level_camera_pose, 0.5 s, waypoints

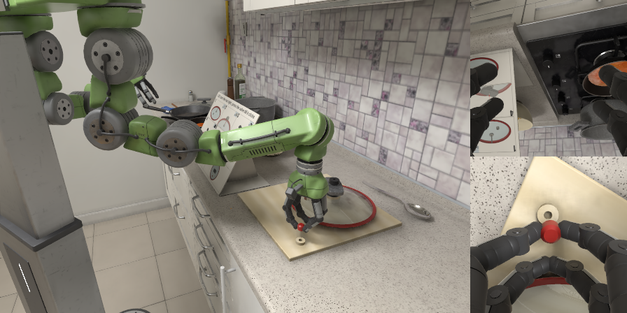R 164 468 652, 0 100 0, -78 0 63, 10, tips 18 -11 145, 18 15 146, -18 5 145, -18 -4 145. L -384 298 1366, 47 88 6, -12 0 99, 90, tips 19 52 147, 18 -54 146, -18 -53 147, -18 53 146. Base. Camera 1429, -1 39 92, 100 3 0
R541617413500600500422500563010t500500500i500500500m500500500r500500500 L404574592547588506488500599090t500500500i500500500m500500500r500500500 B500500500

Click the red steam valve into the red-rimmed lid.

R544610434500600500400500493000t500539471i500445450m500452450r500548450 L404575592548588506487500599090
